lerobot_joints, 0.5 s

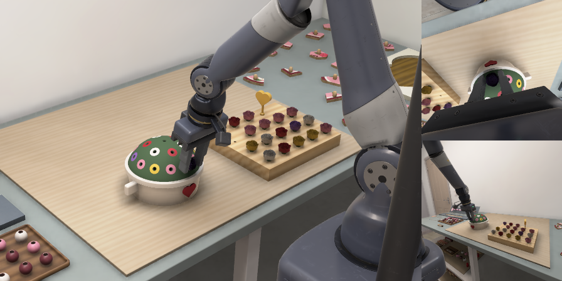R joints -15 31 106 -6 29 -163, 472 96 109, 24 1 -97, -4 100 0, 31. Torso joints 530. Base. Camera -461 935 881, 63 -60 -50, -68 -74 3
{"j1.pos": -14.6, "j2.pos": 31.1, "j3.pos": 106.0, "j4.pos": -5.8, "j5.pos": 29.3, "j6.pos": -163.2, "grip.pos": 28, "t1.pos": 530.4, "forward.pos": 0.0, "left.pos": 0.0, "turn_left.pos": 0.0}

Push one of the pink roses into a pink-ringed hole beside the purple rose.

{"j1.pos": -10.0, "j2.pos": 27.2, "j3.pos": 103.7, "j4.pos": -0.2, "j5.pos": 40.7, "j6.pos": -165.2, "grip.pos": 28, "t1.pos": 530.4, "forward.pos": 0.0, "left.pos": -0.2, "turn_left.pos": 0.0}
